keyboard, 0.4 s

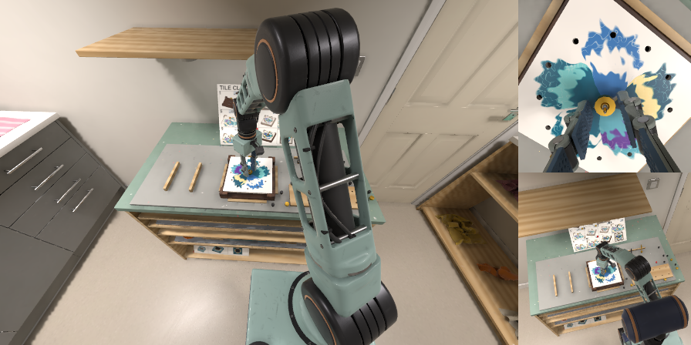R -41 555 494, 0 100 -1, -67 0 -74, 34. Base. Camera 1491, 0 76 65, 100 0 0

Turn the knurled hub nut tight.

> d1 q23
